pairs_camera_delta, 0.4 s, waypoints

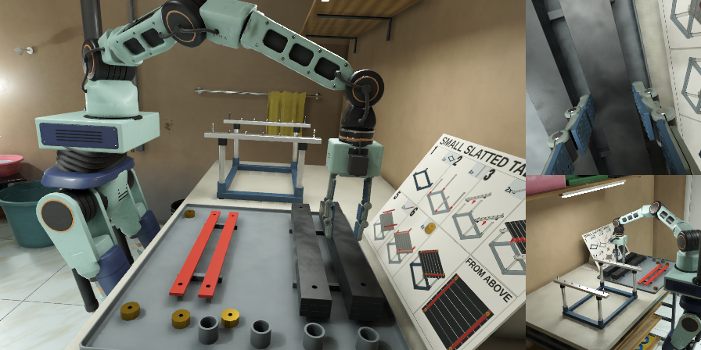R 169 110 670, -5 96 28, 100 6 -3, 46. Base. Camera 362, 5 -96 -28

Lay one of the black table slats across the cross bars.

position x=+0 y=-10 z=-3 rotation rx=+0.0 ry=+0.0 rz=-0.1 grip=-11 | base forward=+0 left=+0 turn_left=+0.0
